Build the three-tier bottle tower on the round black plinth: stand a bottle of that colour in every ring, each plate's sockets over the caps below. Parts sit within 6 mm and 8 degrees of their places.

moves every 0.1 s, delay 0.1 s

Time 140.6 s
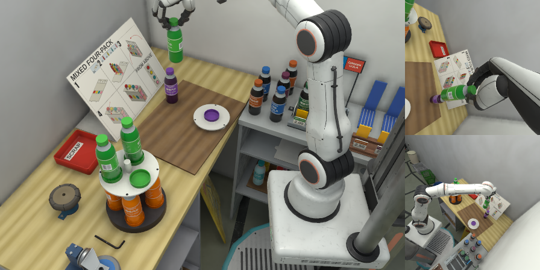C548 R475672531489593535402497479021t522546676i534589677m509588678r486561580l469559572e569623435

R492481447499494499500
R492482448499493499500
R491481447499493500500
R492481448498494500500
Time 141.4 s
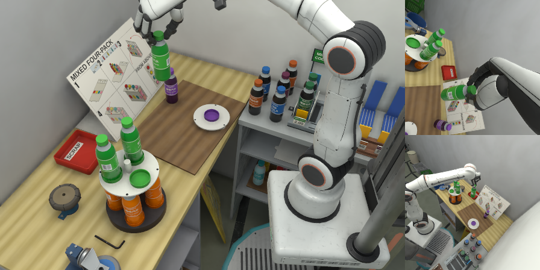C548 R467656487484593532408497462021t522546676i534589677m509588678r486561580l469559572e580619416

R492481448499494500500
R492481448498493500500
R492481449498493500500
R491481449499493500500
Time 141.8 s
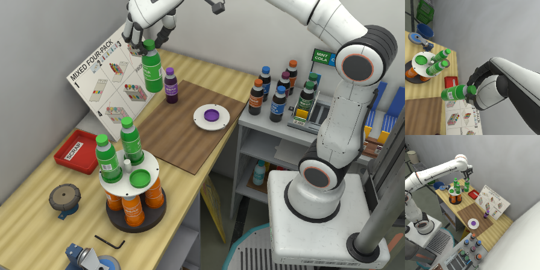C548 R463649464481594530412497453021t522546676i534589677m509588678r486561580l469559572e585619412

R491481449499494500500
R492482448499494500500
R492484448499493501500
R492489449499493501500
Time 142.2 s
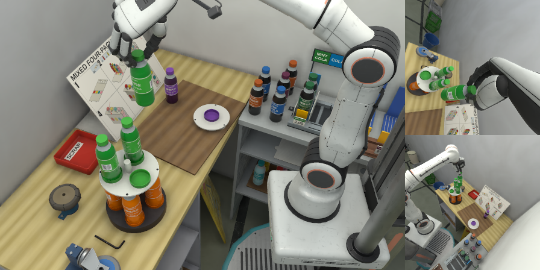C548 R459641439478594528417497444021t522546676i534589677m509588678r486561580l469559572e587619412

R491498449498494500500
R492510451499494500500
R493526459499493501500
R496539468498493501500
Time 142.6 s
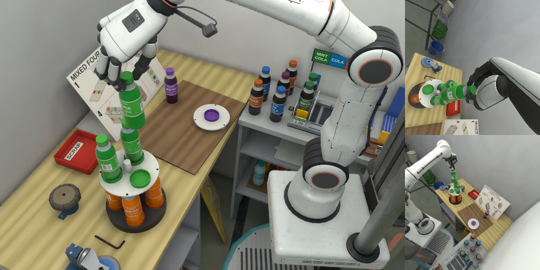C548 R455646421477594526422498438021t522546676i534589677m509588678r486561580l469559572e589619412

R498549480498494501500
R500552490499494501500
R501551497499495500500
R501547501499497500500
